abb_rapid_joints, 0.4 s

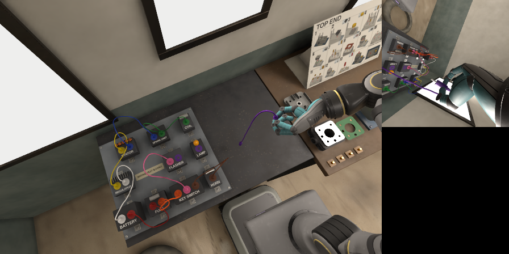R joints -5 -9 -28 105 -121 -93 11, 408 38 399, 70 46 -54, -56 83 -1, 1, tips 16 29 90, 17 47 92, 6 38 53. Torso joints 584. Base. Camera 287 291 901, 35 -9 -93, -41 -91 -6
MoveAbsJ [-5.5,-8.6,-27.9,105.0,-120.6,-93.1,10.8], vmax, fine, tool0;
g_MoveTo 1.3;
Set_thumb [15.9,28.8,90.3];
Set_index [17.4,47.5,91.9];
Set_middle [5.8,37.9,52.5];
Set_torso [583.8];
Set_base [0.0,0.0,0.0];

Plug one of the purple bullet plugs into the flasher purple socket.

MoveAbsJ [-8.3,3.6,-25.2,112.4,-111.3,-85.1,-5.3], vmax, fine, tool0;
g_MoveTo 0.0;
Set_thumb [16.9,37.7,86.4];
Set_index [17.1,39.4,86.8];
Set_middle [5.8,38.0,53.3];
Set_base [0.1,0.0,0.0];
